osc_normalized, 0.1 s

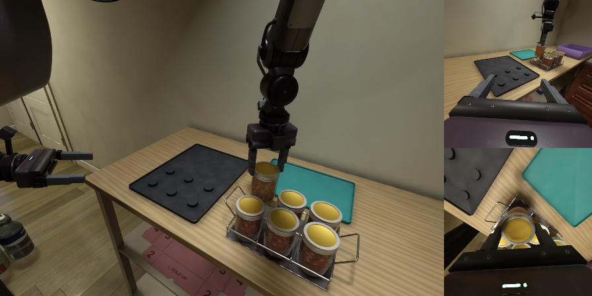R 140 -530 165, -1 0 -100, 1 -100 0, 70. L 248 -62 155, 12 -98 -18, -99 -12 0, 100. Base. Camera -285 -307 476, 85 -20 -48, -22 -98 3

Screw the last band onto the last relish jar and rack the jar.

[0.002, -0.001, -0.082, 0.000, 0.000, 0.000, -0.15, 0.000, 0.000, 0.000, 0.000, 0.000, 0.000, -0.82, 0.000, 0.000, 0.000]
